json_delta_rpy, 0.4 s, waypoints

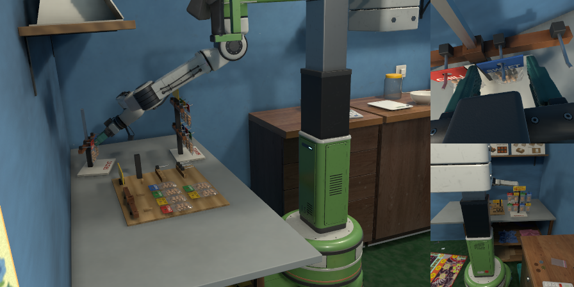R 855 -435 930, 79 -21 -57, -26 -97 0, 64. Base. Camera 899 1550 1459, -29 -91 -29, -95 31 -6

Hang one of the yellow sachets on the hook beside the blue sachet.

{"arm": {"position": {"x": -31.1, "y": 15.5, "z": 19.4}, "rotation": {"roll": 0.5, "pitch": 1.5, "yaw": -0.1}}}
